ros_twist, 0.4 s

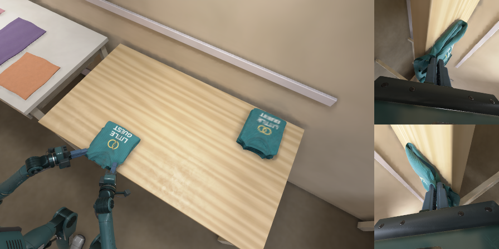R 527 -80 824, 78 49 -39, -44 -2 -90, 4. L 511 91 831, 79 -50 -36, 42 1 91, 4. Base. Camera 422 -507 1844, 42 20 -89, 48 -87 3

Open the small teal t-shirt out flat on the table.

right_twist: {linear: {x: -0.032, y: -0.003, z: -0.003}, angular: {x: 0.00, y: 0.00, z: 0.00}}
right_gripper: {position: 0.000}
left_twist: {linear: {x: -0.029, y: 0.001, z: -0.003}, angular: {x: 0.00, y: 0.00, z: 0.00}}
left_gripper: {position: 0.006}
cmd_vel: {linear: {x: 0.000, y: 0.000}, angular: {z: 0.000}}
